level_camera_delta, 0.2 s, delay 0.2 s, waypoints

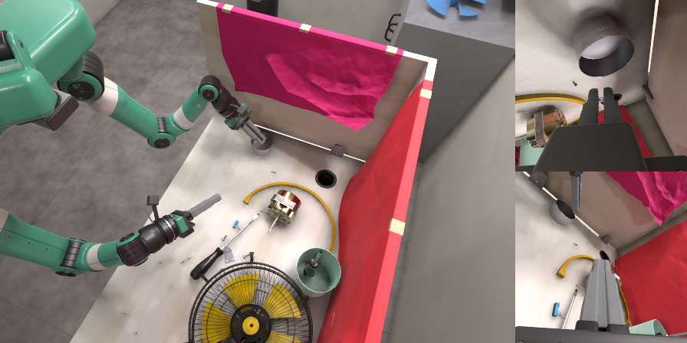R -118 799 379, 72 24 65, 59 -71 -39, 0. L 9 879 636, 62 75 -22, 56 -23 80, 6. Base. Camera 1714, 0 86 50, 100 0 0

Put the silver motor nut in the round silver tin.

R500499500501499499500 L490514530489472506494 B500500500
